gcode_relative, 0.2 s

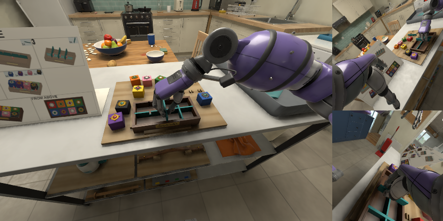R 454 -56 63, 4 9 -100, -1 100 9, 0, tips 15 39 124, 24 54 126, 6 54 125, -10 38 62. L 362 363 274, 0 -1 -100, -91 42 0, 96, tips 15 12 123, 21 -106 124, 4 -106 125, -13 -107 122. Base. Head -10 46. Camera 205 -14 332, 68 -12 -72, -17 -99 0

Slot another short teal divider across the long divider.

T1 G91 G1 X-0.1 Y0.0 Z-3.9
